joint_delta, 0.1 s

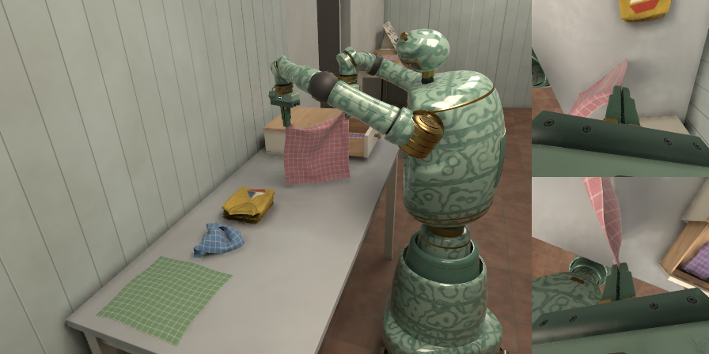R joints 117 32 -77 117 155 -126 95, 399 -100 1073, 2 2 -100, 62 -78 -1, 2. L joints 130 4 -114 55 161 -110 152, 594 52 1073, -1 0 -100, 95 -31 -1, 2. Torso joints 248. Base. Camera -20 1388 1558, 43 -79 -43, -89 -44 -9

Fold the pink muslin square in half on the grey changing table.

R501490493500500503507498 L502514500525491513502503 B500500500
